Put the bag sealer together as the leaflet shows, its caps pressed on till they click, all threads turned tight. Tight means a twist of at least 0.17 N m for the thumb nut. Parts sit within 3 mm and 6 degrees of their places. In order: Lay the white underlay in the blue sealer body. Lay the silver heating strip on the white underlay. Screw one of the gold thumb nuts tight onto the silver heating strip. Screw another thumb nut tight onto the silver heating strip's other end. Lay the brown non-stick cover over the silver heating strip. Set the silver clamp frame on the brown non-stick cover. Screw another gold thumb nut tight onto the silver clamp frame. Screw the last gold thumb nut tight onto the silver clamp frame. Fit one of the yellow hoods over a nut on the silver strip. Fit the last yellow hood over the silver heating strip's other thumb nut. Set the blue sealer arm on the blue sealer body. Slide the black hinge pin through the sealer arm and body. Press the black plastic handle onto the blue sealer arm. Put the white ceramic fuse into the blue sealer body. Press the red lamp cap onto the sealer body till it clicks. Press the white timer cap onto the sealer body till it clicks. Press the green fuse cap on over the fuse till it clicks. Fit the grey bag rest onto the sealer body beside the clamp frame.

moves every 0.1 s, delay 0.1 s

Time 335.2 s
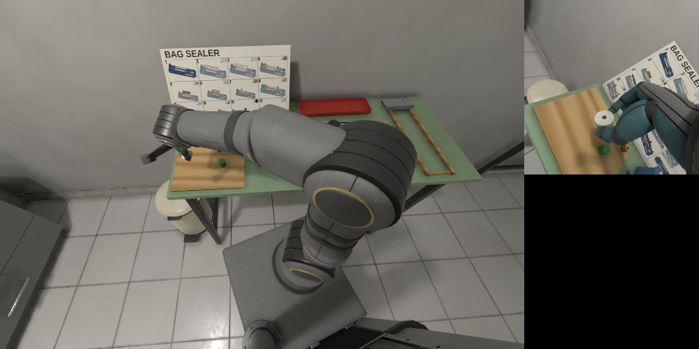C557 R442614338500600500453500588012t513521604i513554605m506538553e522545279 E476557

hold
hold
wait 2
R499506503502502495500
R497513506505504490500
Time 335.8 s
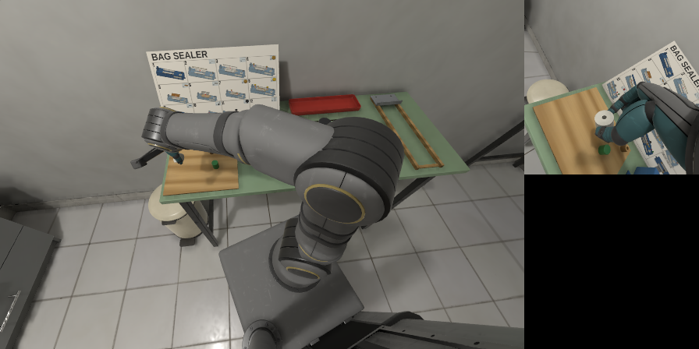C557 R441614338501600501453500588012t513521604i513554605m506538553e520545279 E475557

R495519508507506486500
R494522509508507484500
R494523510508507482500
R494524510508507481500
